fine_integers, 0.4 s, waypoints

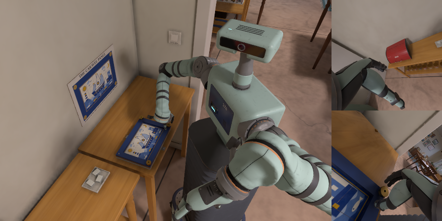R 198 -302 48, 0 0 -100, -71 -71 0, 50, tips 12 8 104, 18 71 105, 3 70 105. L 378 415 575, 0 0 -100, -100 0 0, 81, tips 13 10 103, 18 -89 104, 3 -90 105. Base. Camera 511 601 1092, -23 -68 -70, -95 31 0
19753,-30234,4834,29009,-12059,6,4979,1225,817,10443,1816,7082,10490,333,7031,10533,37785,41504,57473,22205,-22223,16,8060,1270,1037,10330,1781,-8906,10425,343,-8955,10524,0,0,0

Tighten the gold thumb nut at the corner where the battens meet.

19646,-30389,4814,28972,-12110,9,4982,1234,827,10445,1817,7047,10496,338,7033,10524,37779,41445,57491,22206,-22228,21,8060,1270,1037,10330,1781,-8906,10425,343,-8955,10524,12,1,1
